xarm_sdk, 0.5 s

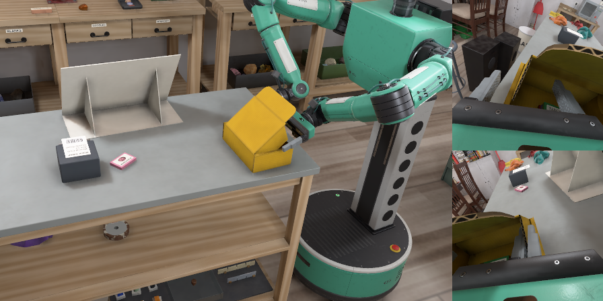R 598 -95 969, 96 -8 -28, -12 -99 -12, 2. L 597 99 965, 95 7 -29, 11 -98 14, 90. Base. Camera 1441 1205 1823, -42 -72 -56, -88 47 7
right.set_servo_cartesian([597.5, -94.7, 968.5, -156.6, -72.2, -29.1])
right.set_gripper_position(16)
left.set_servo_cartesian([597.4, 99.2, 964.8, 155.0, -71.1, 30.4])
left.set_gripper_position(697)
base.move(0.0, 0.0, 0.0)

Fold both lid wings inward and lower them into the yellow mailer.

right.set_servo_cartesian([597.5, -95.0, 966.1, -156.9, -71.4, -28.6])
right.set_gripper_position(0)
left.set_servo_cartesian([541.4, 102.0, 983.8, 159.1, -70.0, 24.7])
